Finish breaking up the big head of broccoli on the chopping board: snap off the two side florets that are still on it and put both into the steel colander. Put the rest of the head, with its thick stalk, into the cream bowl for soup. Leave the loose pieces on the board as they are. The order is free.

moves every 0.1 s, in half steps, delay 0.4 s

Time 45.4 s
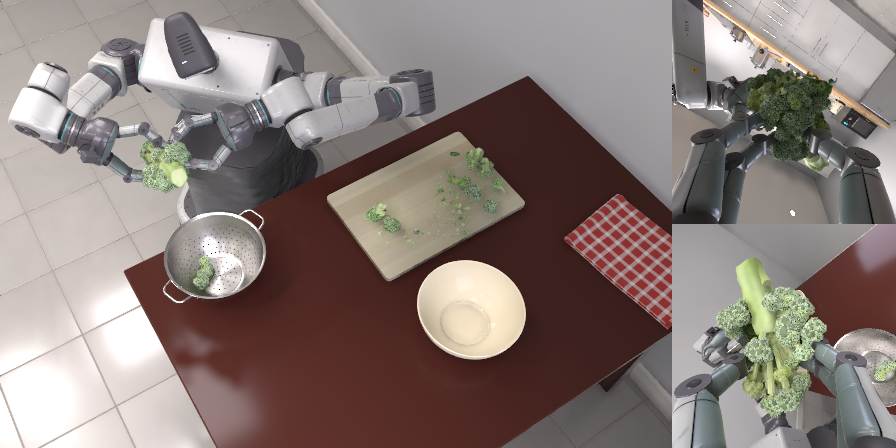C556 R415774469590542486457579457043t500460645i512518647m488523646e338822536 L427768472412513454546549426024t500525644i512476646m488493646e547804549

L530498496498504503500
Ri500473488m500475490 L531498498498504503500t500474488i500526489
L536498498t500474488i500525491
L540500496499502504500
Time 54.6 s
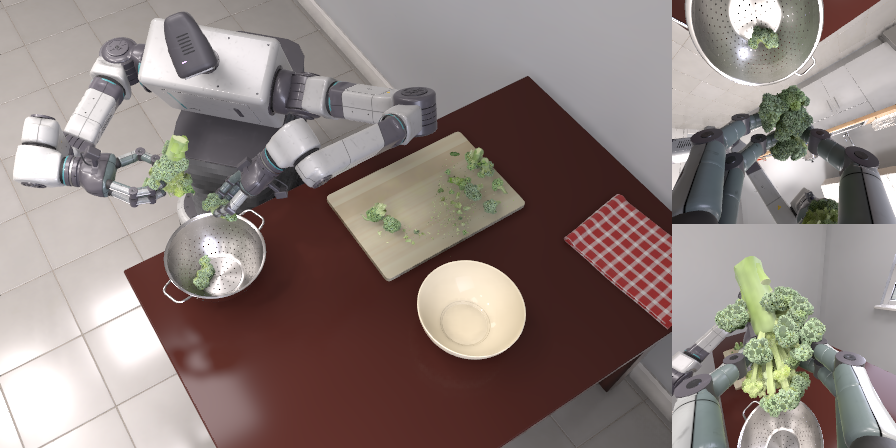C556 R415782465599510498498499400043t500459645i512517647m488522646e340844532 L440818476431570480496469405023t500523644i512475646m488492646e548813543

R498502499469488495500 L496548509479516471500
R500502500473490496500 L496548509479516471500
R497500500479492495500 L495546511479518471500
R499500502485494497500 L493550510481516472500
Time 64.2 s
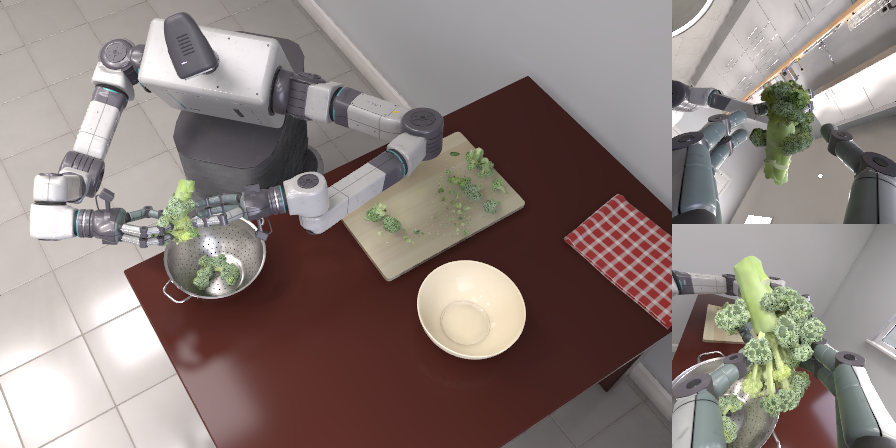C556 R414815459599510504508456410043t500459645i512517647m488522646e340866534 L430813465402507479512438423081t500550645i512451646m488451647e555832542

Ri500471484
hold
hold
hold
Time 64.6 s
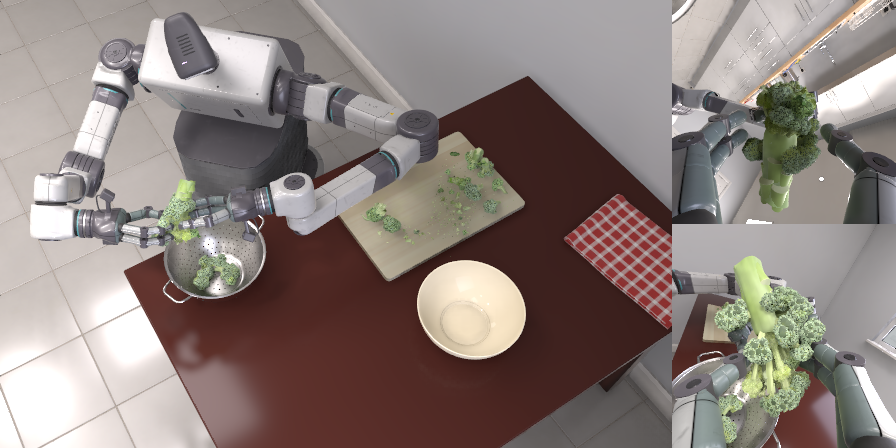C556 R414815459599510504508456410043t500459645i512517647m488522646e340866534 L424813464403508479512438423081t500550645i512451646m488451647e551829538

Lt500494500i500505500m500505500
Lt500493500
Li500505500m500505500
Lt500498500i500505500m500505500
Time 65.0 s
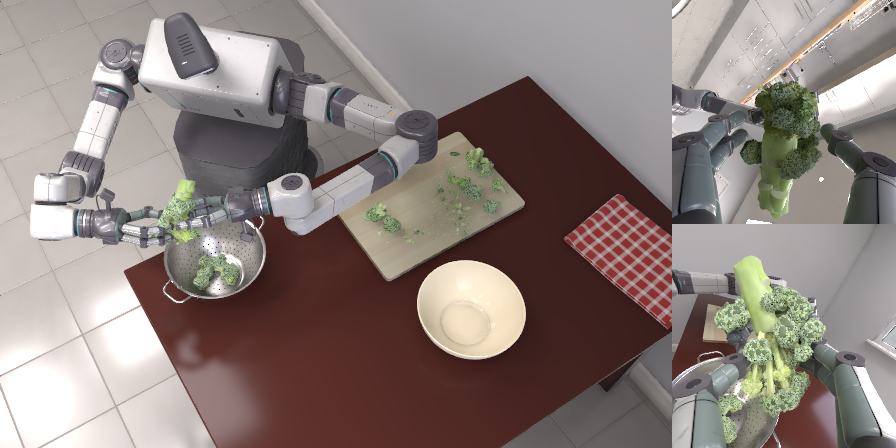C556 R414815459599510504508456410043t500459645i512516647m488522646e340866534 L423813464403507479512438423081t500550645i512451646m488451647e551829538

Lt500496500i500505500m500505500
Lt500496500i500505500m500505500
Lt500495500i500505500m500505500
Lt500495500i500505500m500505500
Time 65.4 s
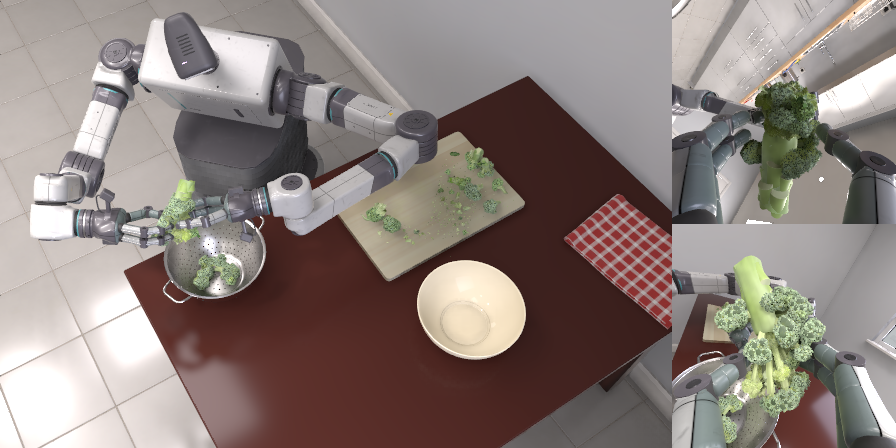C556 R414815459599510504508456410043t500459645i512516647m488522646e340866534 L423813464403507479512438423071t500544645i512456646m488456647e551829538

Lt500495500i500505500m500505500
Lt500495500i500505500m500505500
Lt500496500i500505500m500505500
Lt500495500i500505500m500505500
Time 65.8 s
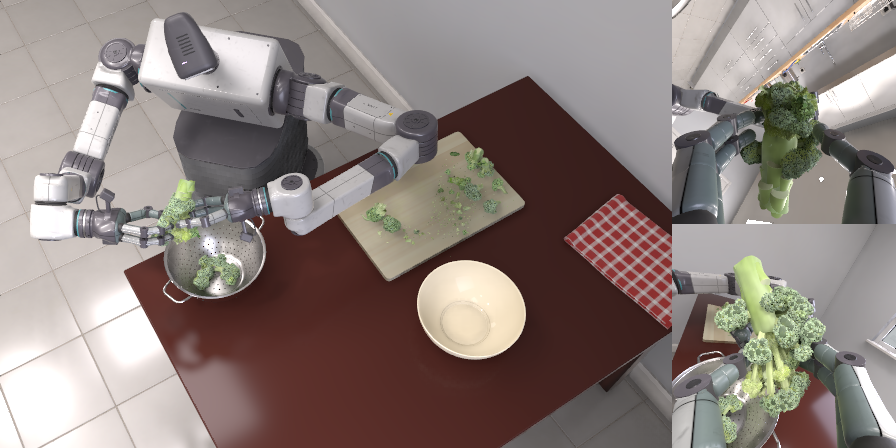C556 R414815459599510504508456410043t500459645i512516647m488522646e340866534 L423813464403507479512438423061t500540645i512461646m488461647e551829538

Lt500496500i500505500m500505500
Lt500496500i500505500m500505500
Lt500496500i500505500m500505500
Lt500496500i500505500m500505500
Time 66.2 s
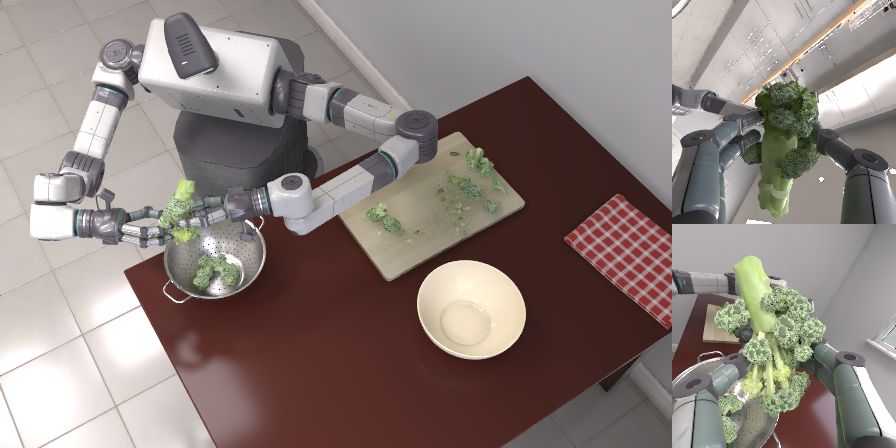C556 R414815459599510504508456410043t500459645i512516647m488522646e340866534 L423813464403507479512438423050t500534645i512467647m488467647e551829538

Lt500496500i500505500m500505500
Lt500496500i500505500m500505500
Lt500496500i500505500m500505500
R499496504 Lt500496500i500499500m500501500
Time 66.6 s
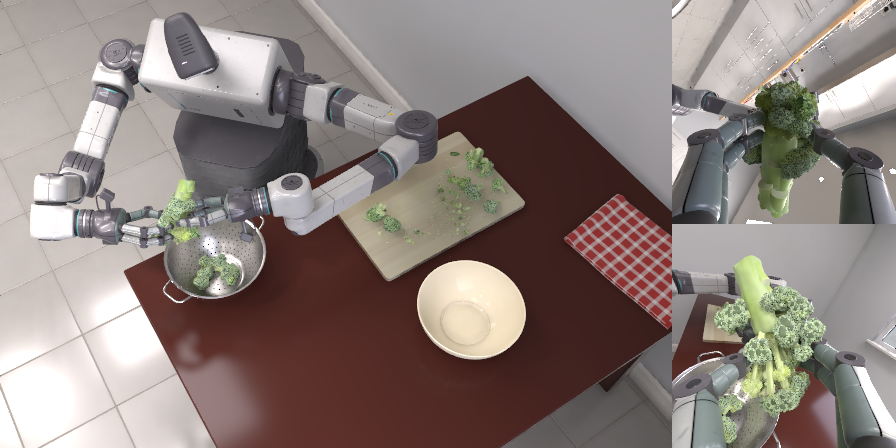C556 R414815459599510504508456410043t500459645i512516647m488522646e340866534 L423813464403507479512438423039t500529645i512473647m488472647e551829538

Lt500496501i500499500m500499500
Lt500496501
Lt500497499i500505499m500505499
Lt500486493i500515495m500516495
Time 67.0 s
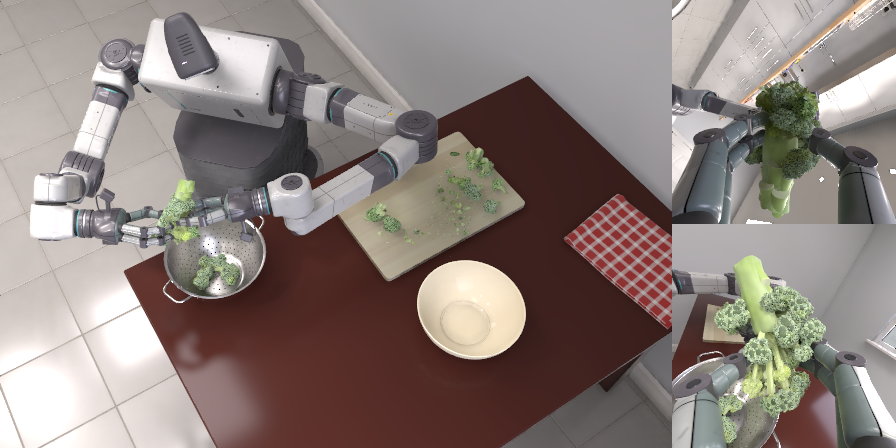C556 R414815459599510504508456410043t500459645i512517647m488522646e340866534 L423813464403508479512438423030t500524645i512477647m488477647e551829538

Lt500475487i500524491m500525491
Lt500471484i500526490m500527489
Lt500471485i500526490
hold
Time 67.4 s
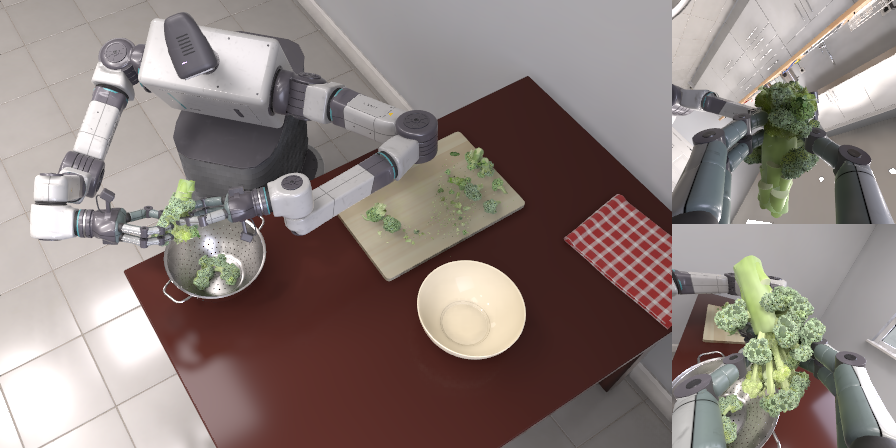C556 R414815459599510504508456410043t500459645i512517647m488522646e340866534 L423813464403507479512438423027t500520646i512477647m488477647e551829538

Li500526489
hold
Rt500534491i500470484m500474489
Rt500533492i500472486m500475490
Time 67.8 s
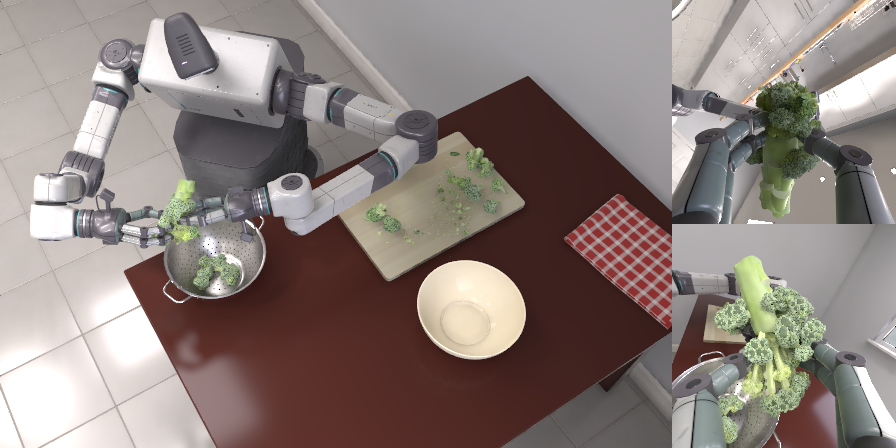C556 R414815459599511504508457410042t500460645i512517647m488522646e340865534 L423813464402508479511437423022t500518644i512479647m488480646e551829538

Rt500516498i500486494m500488496
Rt500499500i500500501m500500501
Ri500501500m500501500
Rt500498500i500501500m500501500
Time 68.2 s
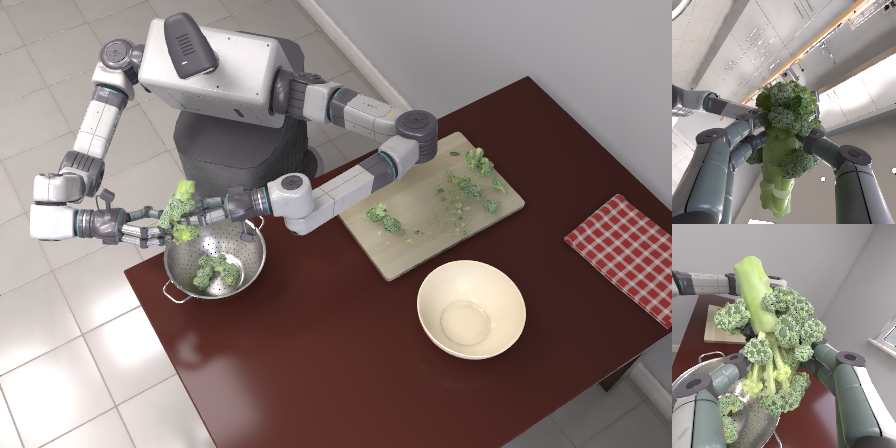C556 R414815459599511504508457410042t500460645i512517647m488522646e340865534 L423813464402508479511437423021t500517644i512479647m488480646e551829538

Rt500499500i500501499m500501499 Lt500475487i500528488
Rt500497500i500502499m500502500
Rt500492500i500512499m500514500 L499496502
Rt500487500i500526498m500525499
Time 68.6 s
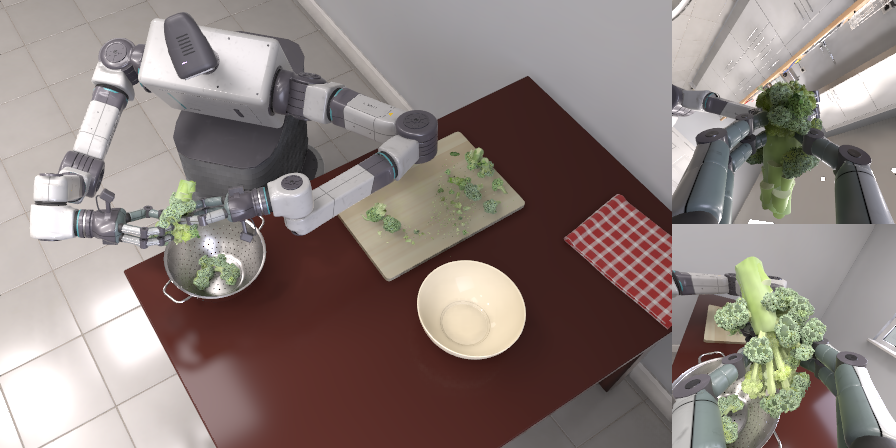C556 R414815459599511504508457410047t500458645i512519648m488524647e340865534 L423813464402508479511437423019t500516643i512478647m488481646e551829538

Rt500490500i500531497m500520499
Rt500496500i500526497m500510500
Rt500501500i500509499
Rt500504500i500497501
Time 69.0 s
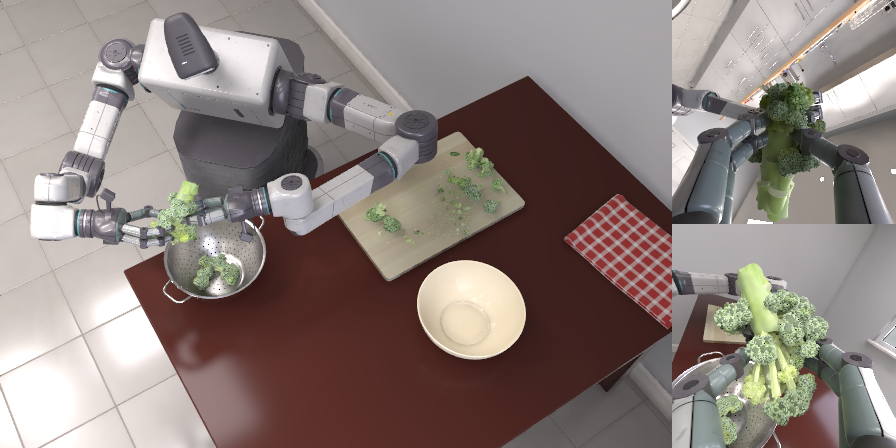C556 R414815459599510504508457410055t500454645i512524647m488528647e341865534 L423813464402508479512437423015t500514643i512481646m488482646e551829537

Rt500505500i500492502m500499500
Rt500505500
Rt500504500
Rt500503500
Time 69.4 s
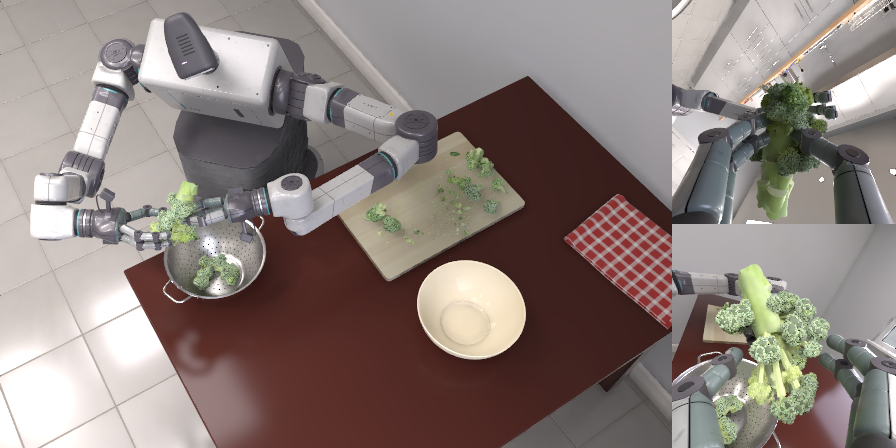C556 R414815459599510504508456410088t500445645i512554645m488547647e340866534 L423813464403508479512438423015t500514643i512481646m488483646e551829538

hold
hold
Lt500478489i500526488m500523490
hold
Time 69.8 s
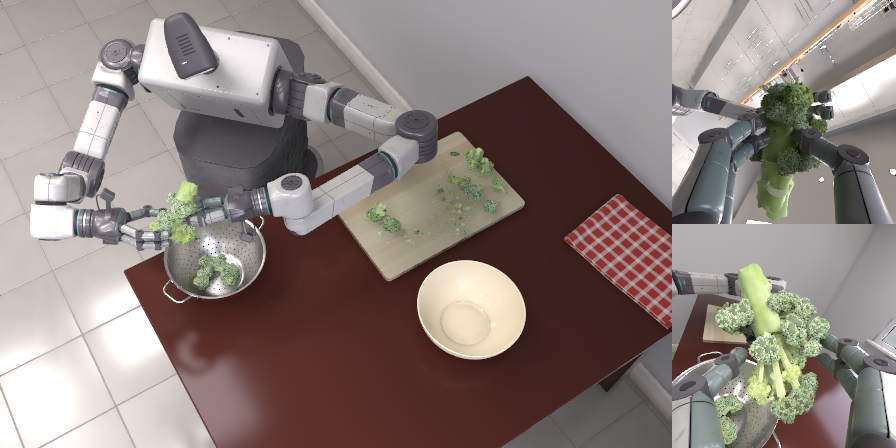C556 R414815459599510504508456410079t500451645i512547646m488546647e340866534 L423813464403508479512438423015t500514643i512481646m488483646e551829538

hold
hold
hold
hold
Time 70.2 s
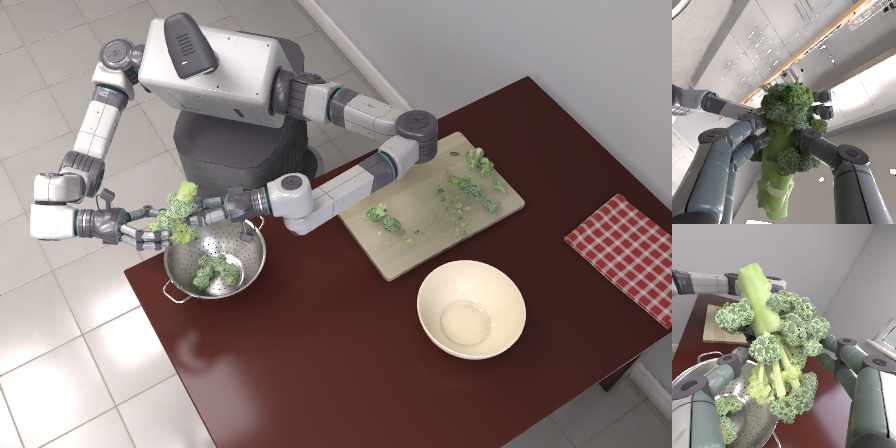C556 R414815459599510504508456410077t500452645i512546647m488546647e340866534 L423813464403508479512438423015t500514643i512481646m488483646e551829538

hold
hold
hold
hold
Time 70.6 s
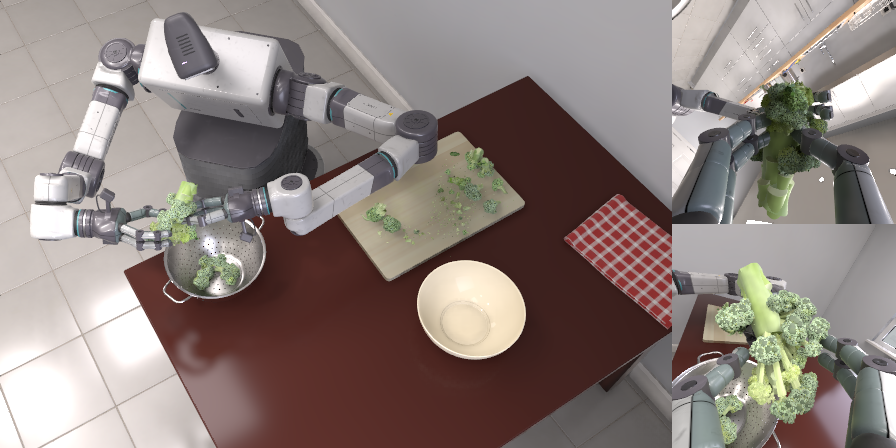C556 R414815459599510504508456410077t500452645i512546647m488546647e340866534 L423813464403508479512438423015t500514643i512481646m488483646e551829538

hold
hold
hold
hold
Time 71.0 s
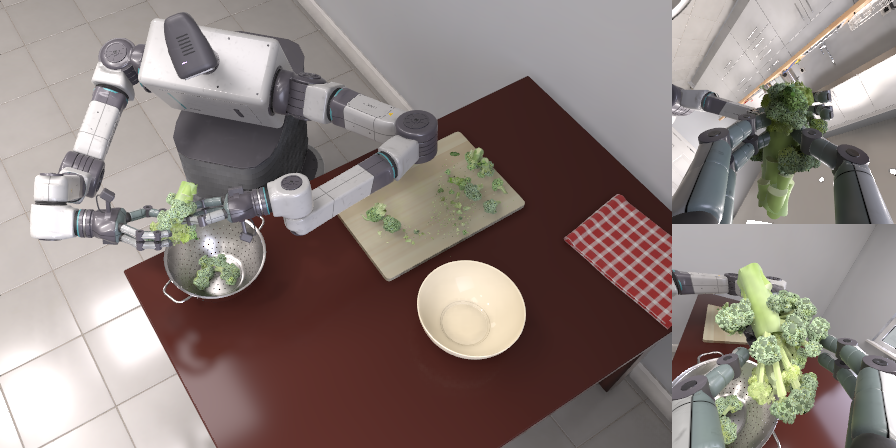C556 R414815459599510504508456410077t500452645i512546647m488546647e340866534 L423813464403508479512438423015t500514643i512481646m488483646e551829538

hold
hold
hold
hold
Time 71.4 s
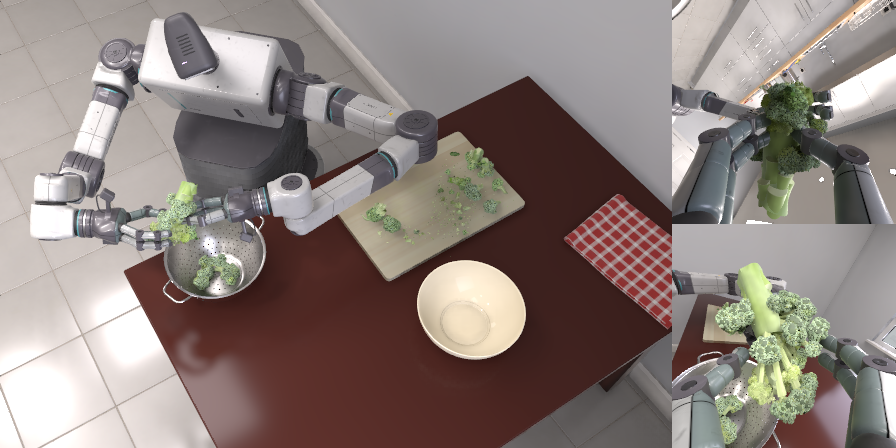C556 R414815459599510504508456410077t500452645i512546647m488546647e340866534 L423813464403508479512438423015t500514643i512481646m488483646e551829538

hold
hold
Lt500479490i500527487
hold
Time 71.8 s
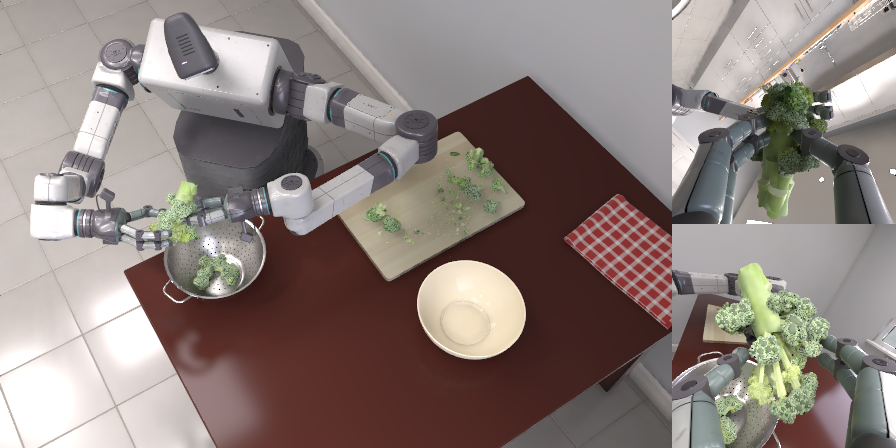C556 R414815459599510504508456410077t500452645i512546647m488546647e340866534 L423813464403508479512438423015t500514643i512481646m488483646e551829538

hold
hold
hold
hold
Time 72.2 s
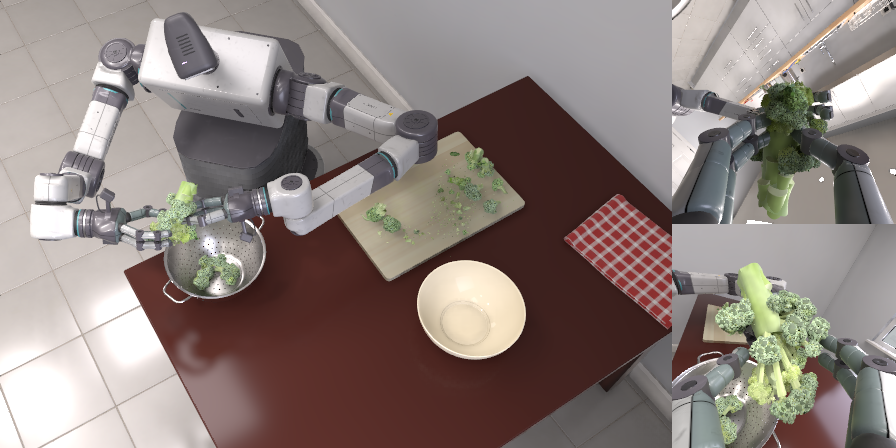C556 R414815459599510504508456410077t500452645i512546647m488546647e340866534 L423813464403508479512438423015t500514643i512481646m488483646e551829538

hold
hold
hold
hold
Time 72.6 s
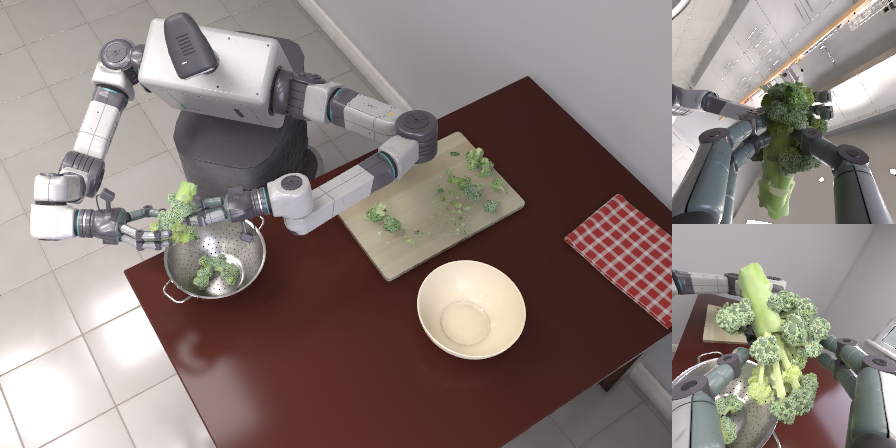C556 R414815459599510504508456410077t500452645i512546647m488546647e340866534 L423813464403508479512438423015t500515643i512482646m488484646e551829538

hold
hold
hold
hold
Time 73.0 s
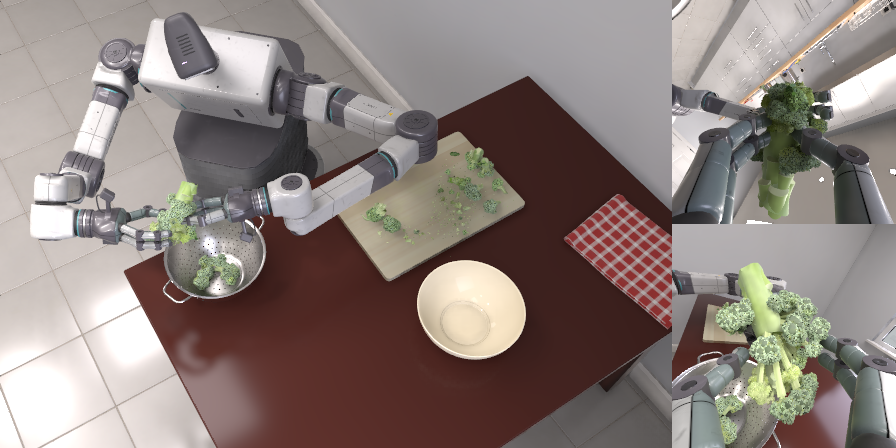C556 R414815459599510504508456410077t500452645i512546647m488546647e340866534 L423813464403508479512438423015t500515643i512482646m488484646e551829538

hold
hold
hold
R495496504 L502496504
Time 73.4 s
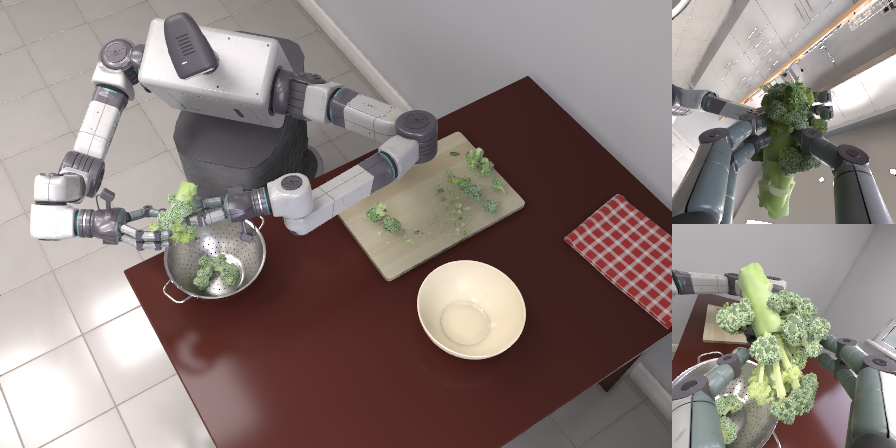C556 R414815459599510504508456410077t500452645i512546647m488546647e340866534 L423813464403508479512438423015t500515643i512482646m488484646e551829538

R480494503 L518498503
R462492502 L535500503500500497500
R444492502 L550502502499500492500
R439490503 L562504500497498483500
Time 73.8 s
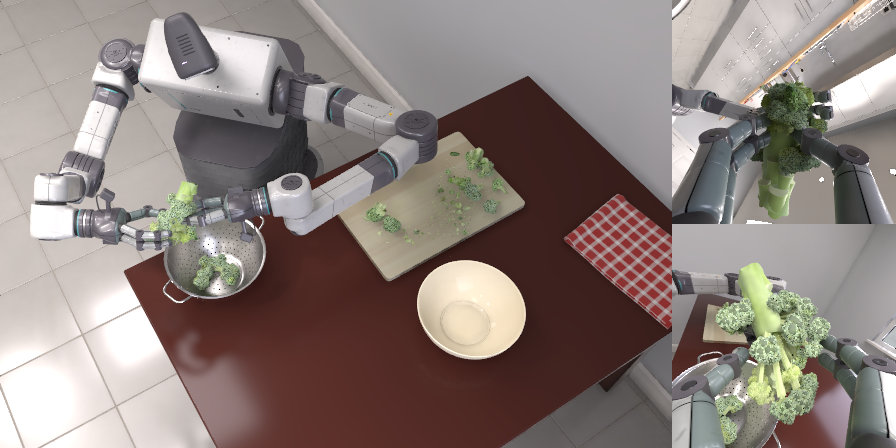C556 R414815459599510504508456410077t500452645i512546647m488546647e340866534 L423813464403508479512438423015t500515643i512482646m488484646e551829538

R449492503 L573508498496500475500
R462492502 L585512494494500467500
R479496502 L592514492495500462500
L592514492496498460500
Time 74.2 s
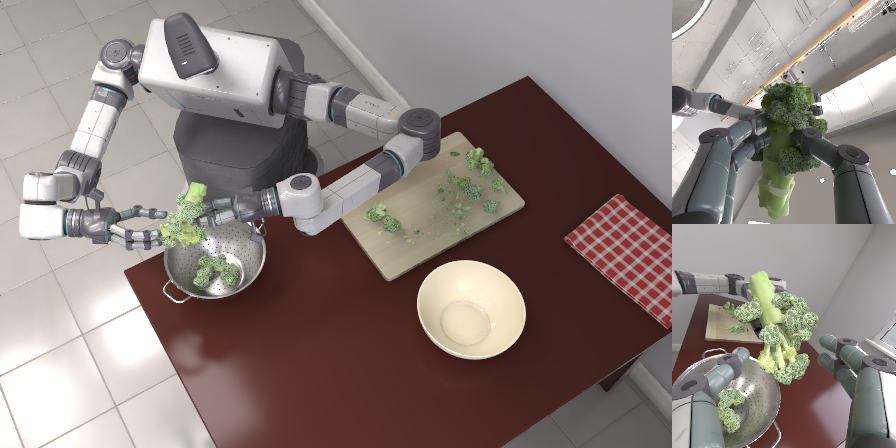C556 R406814459599510503508456410077t500452645i512546647m488546647e336865535 L431814464403511479510437423015t500515643i512482646m488484646e555830543

L591514493496498460500e503496507
L591514493495500459500
L591516493495500459500
L590514495493500461500
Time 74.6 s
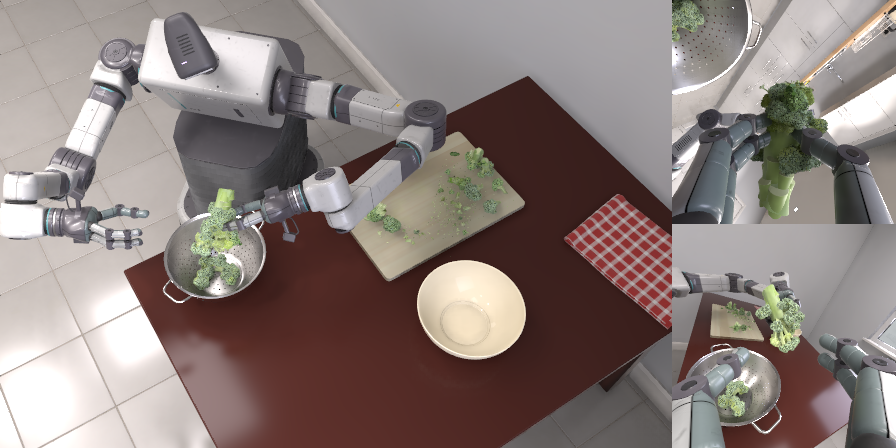C556 R399813459599510504508456410077t500452645i512546647m488546647e334864535 L447818462407530477497434425015t500515643i512482646m488484646e557829547

L590514495495500462500
R499496504 L590514495496500460500
L588514494495500459500
L586514493493500461500
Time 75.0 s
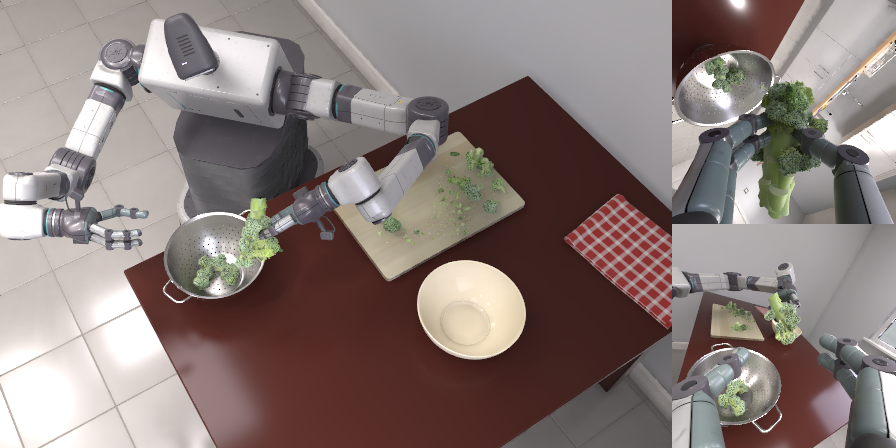C556 R399813459599510504508457410077t500452645i512546647m488546647e334864535 L467823460419554475479435427015t500515643i512482646m488484646e558829550

L588514494495500459500
L587514495495500459500
L590514495495500459500
L588516494493500461500
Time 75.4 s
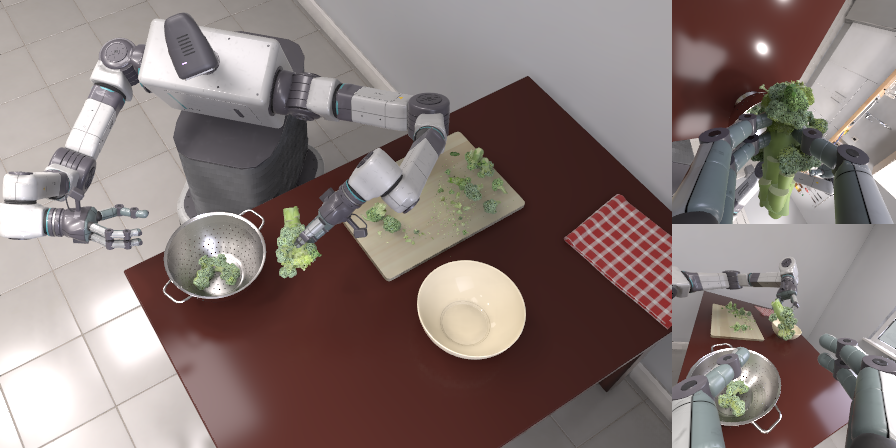C556 R399813459599510504508456410077t500452645i512546647m488546647e334864535 L487827459437573473462441429015t500515643i512482646m488484646e559827552

L588518494495500459500e498498496
L588516494495500459500
L586516493493500461500
L586516493493500461500t500479490i500527486m500522489
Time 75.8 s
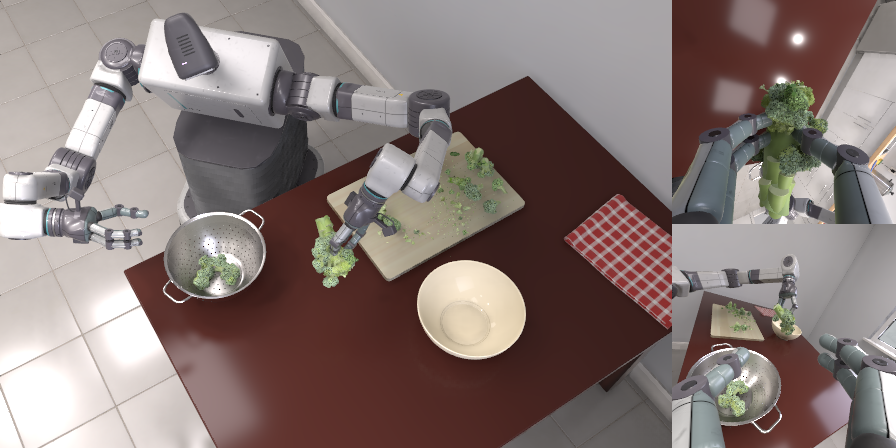C556 R399813459599510504508456410077t500452645i512546647m488546647e334864535 L506832457460586470447451431015t500515643i512482646m488484646e559825553

L586518493495500459500
L588518494495500459500
L588518494495500459500
L589518492495500459500
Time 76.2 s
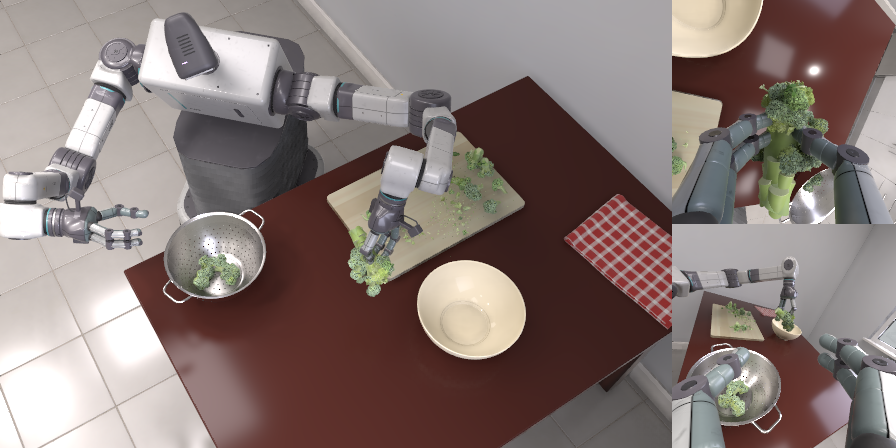C556 R399813459599510504508456410077t500452645i512546647m488546647e334864535 L526837455485593466436465432015t500515643i512482646m488484646e560827555

L586516493493500461500
L589520492493500458500
L586532490493500461500
L580548488494500467500
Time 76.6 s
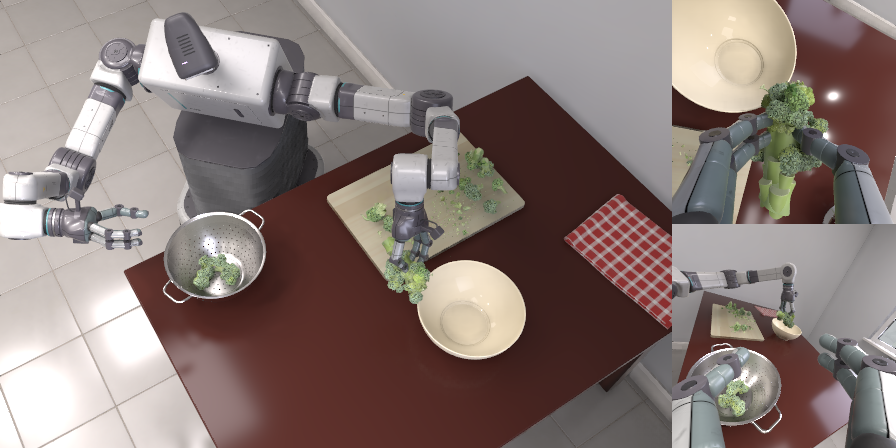C556 R399813459599510504508456410077t500452645i512546647m488546647e334864535 L546841453511592463429482432015t500515643i512482646m488484646e561829557

L563572484496500478500
L543590481498502486500
L524588483
L516576487
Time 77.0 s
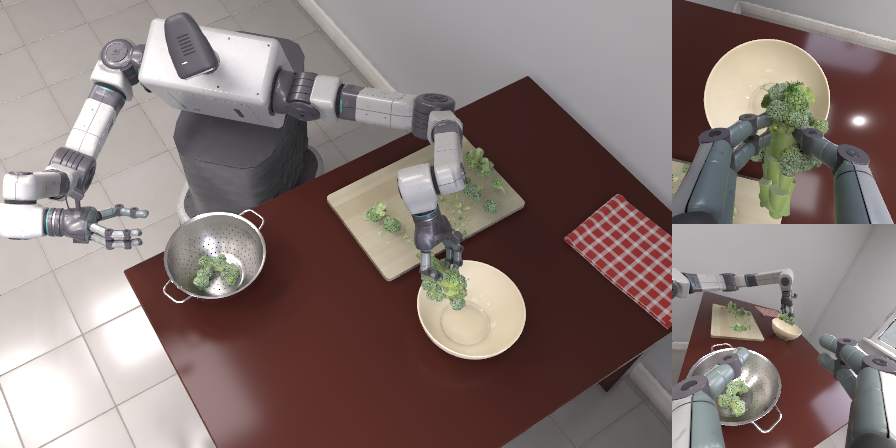C556 R399813459599510504508456410077t500452645i512546647m488546647e334864535 L568848451538583460427501432015t500515643i512483646m488484646e564838560

L511554491498500499500
L508538496
L505526496
L504522498
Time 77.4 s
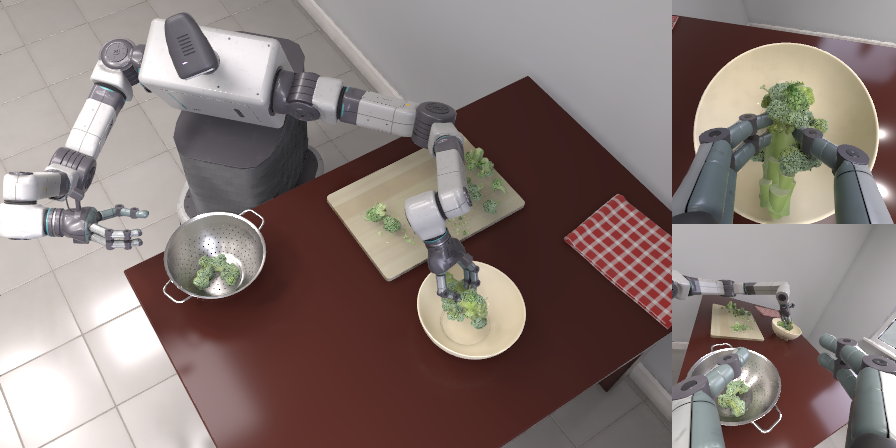C556 R399813459599510504508457410077t500452645i512546647m488546647e334864535 L576865447545579459427506432015t500515644i512483646m488484646e565846561

L502512501
hold
hold
hold
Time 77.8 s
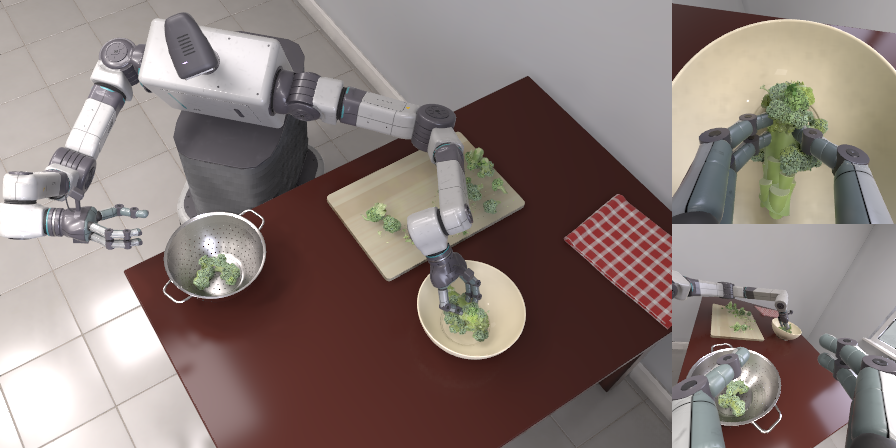C556 R399813459599510504508456410077t500452645i512546647m488546647e334864535 L579875445545579459427506432015t500515644i512483646m488484646e565848561

hold
hold
hold
R502496501
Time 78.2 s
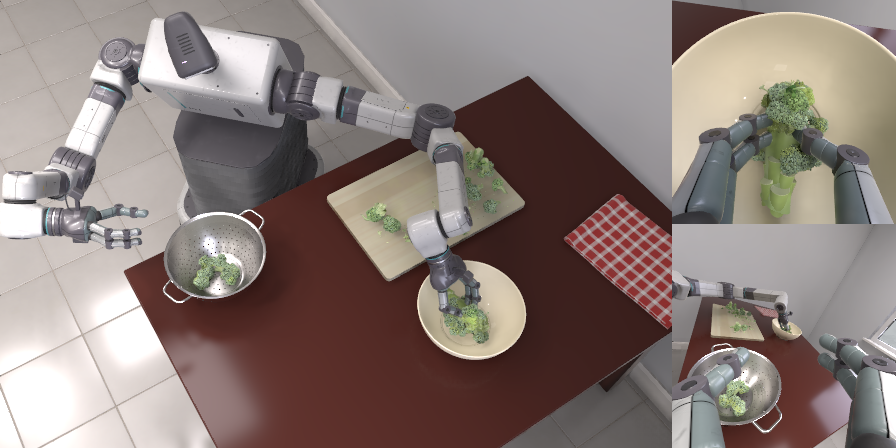C556 R399813459599510504508456410077t500452645i512546647m488546647e334864535 L579876445546579458427506432015t500515644i512483646m488485645e565849561

hold
hold
hold
hold
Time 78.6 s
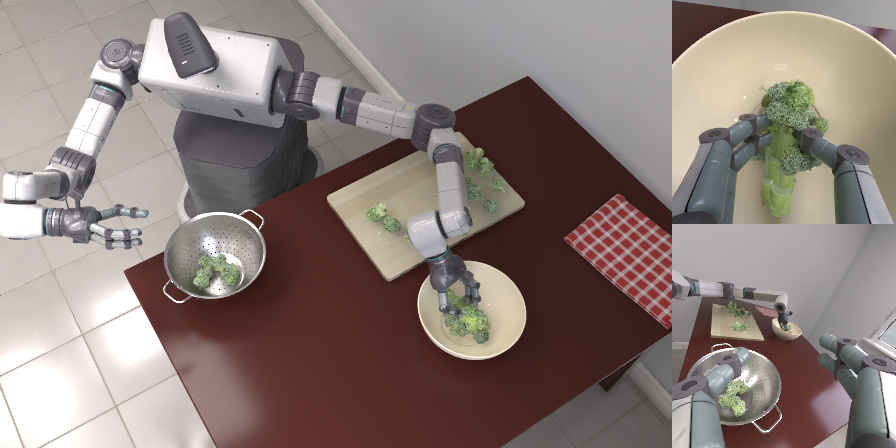C556 R399813459599510504508456410077t500452645i512546647m488546647e335864535 L579876445546579458427506432015t500515644i512483646m488485645e565849561

L499496504
hold
hold
hold
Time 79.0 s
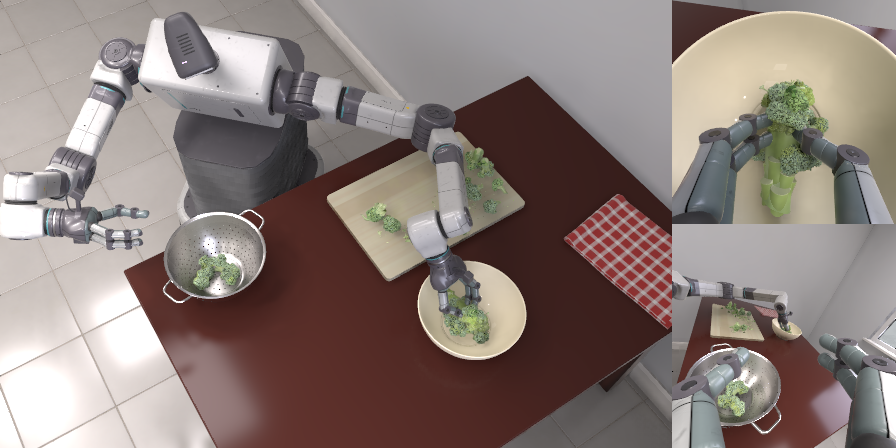C556 R399813459599510504508456410077t500452645i512546647m488546647e335863535 L579876445546579458427506432015t500515644i512483646m488485645e565849561

L499496504
hold
hold
hold
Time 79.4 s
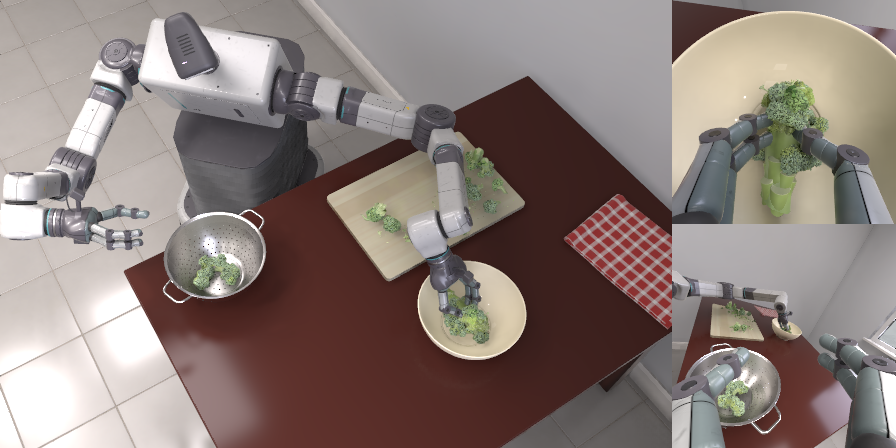C556 R399813459599510504508456410077t500452645i512546647m488546647e335864535 L579876445545579459427506432015t500515644i512483646m488485645e565849561

hold
hold
hold
hold
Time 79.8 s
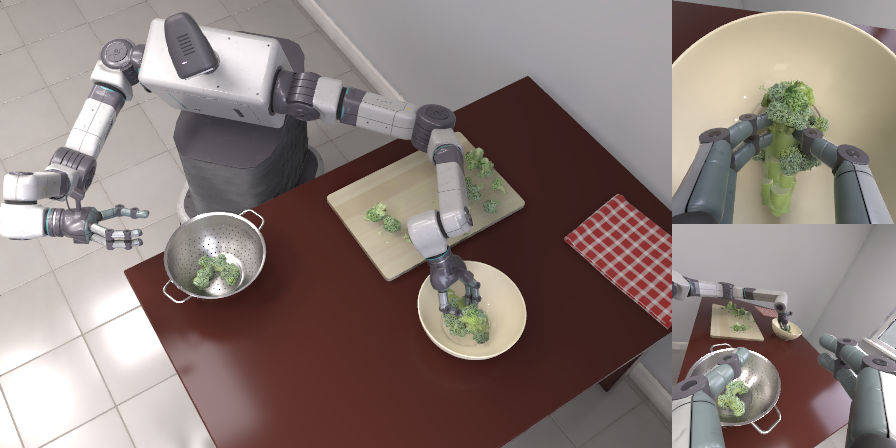C556 R399813459599510504508456410077t500452645i512546647m488546647e335864535 L579876445545579459427506432015t500515644i512483646m488485645e565849561

Lt500479491i500525488m500519491
Lt500490496i500513494m500510496
Lt500500499i500500501m500499500
Lt500501500i500499500
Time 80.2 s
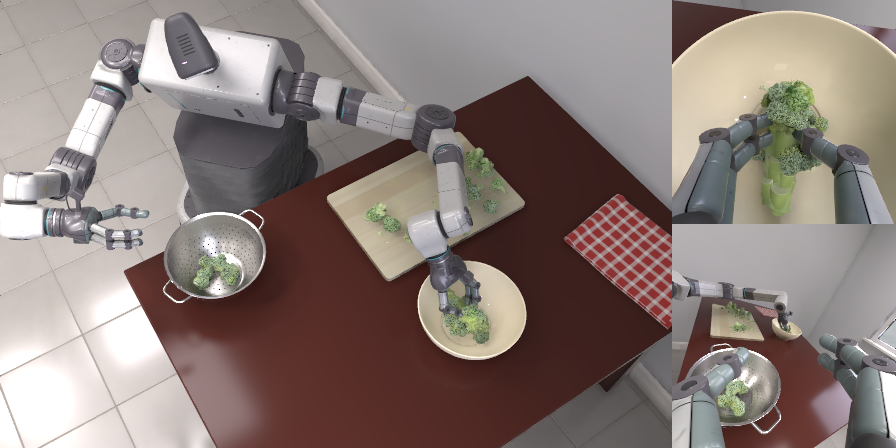C556 R399813459599510504508456410077t500452645i512546647m488546647e335864535 L579876445545579459427506432015t500515644i512483646m488485645e565849561

Lt500501500i500498500m500498500
Lt500501500i500498499m500497500
Lt500503500i500497500m500496500
Lt500511501i500490500m500489501
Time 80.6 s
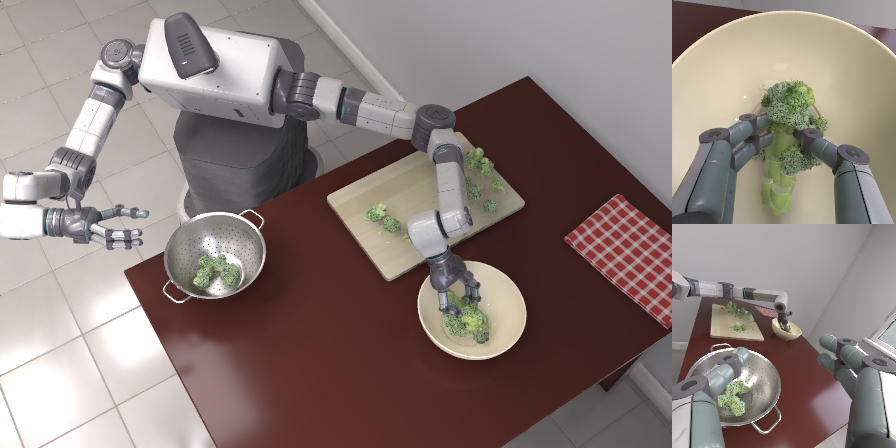C556 R399813459599510504508456410077t500452645i512546647m488546647e335864535 L579876445545579459427506432016t500517644i512482646m488485645e565849561

Lt500520501i500486501m500484501
Lt500521501i500482501m500481501
Lt500517500i500485500m500483500
Lt500509500m500489500
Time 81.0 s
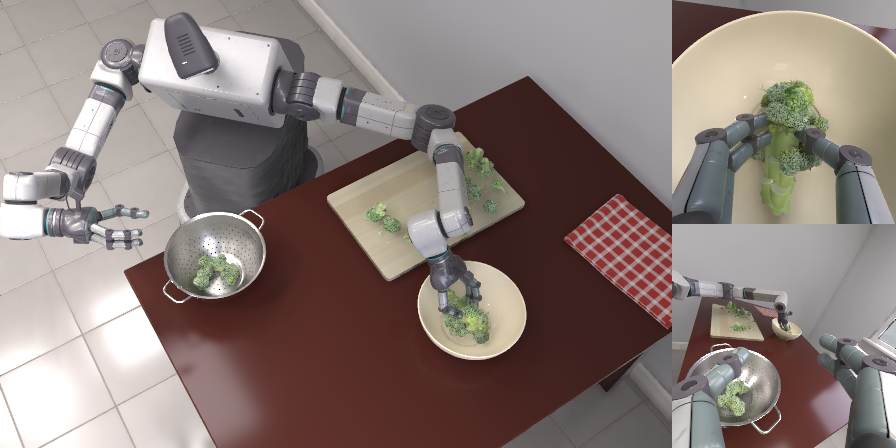C556 R399813459599510504508456410077t500452645i512546647m488546647e335864535 L579876445545579459427506432021t500519644i512479646m488482645e565849561

hold
hold
hold
hold
